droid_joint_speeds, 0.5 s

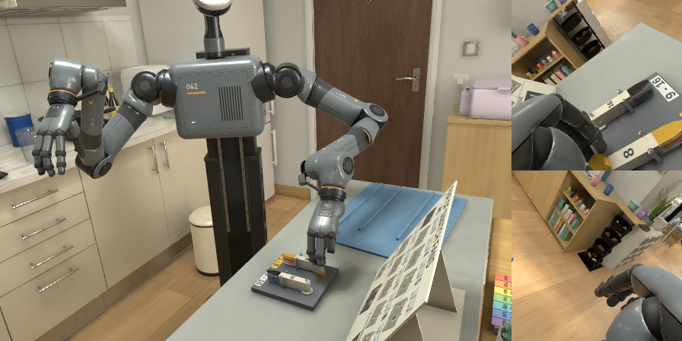R joints 19 38 9 138 41 -115 29, 480 -301 325, 0 1 -100, 100 0 0, 96, tips 17 -13 122, 29 106 123, 6 107 125, -18 107 121. L joints -2 63 -22 121 41 -51 24, 505 289 64, 0 0 -100, -95 32 0, 20, tips 17 -29 123, 25 -65 124, 6 -66 125, -14 -43 56. Torso joints 707. Base. Camera 1338 241 596, -93 -10 -34, -8 99 -7

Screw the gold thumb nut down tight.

[0.00, 0.00, 0.00, 0.00, 0.00, 0.00, 0.00, 0.00, 0.000, 0.000, 0.000, 0.000, 0.000, 0.000, 0.000, 0.000, 0.000, 0.000, 0.000, 0.000, 0.18, -0.80, -0.17, -0.14, -1.28, -1.26, 1.58, 0.69, 0.000, 0.010, 0.002, 0.001, -0.006, 0.002, 0.000, -0.009, -0.002, 0.000, 0.003, 0.015, 0.000, 0.000, 0.000, 0.000]
